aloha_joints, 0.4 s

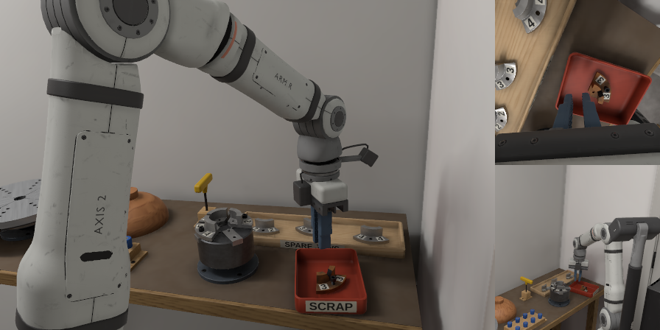R joints 28 10 113 0 57 28, 444 -210 69, -1 0 -100, -83 -55 1, 14. Torso joints 396. Camera -198 -310 438, 89 32 -32, 31 -95 -8
[0.497, 0.180, 1.973, -0.008, 0.994, 0.495, 0.13, 0.396]

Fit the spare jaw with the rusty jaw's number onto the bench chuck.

[0.356, 0.347, 1.733, -0.008, 1.066, 1.213, 0.13, 0.396]
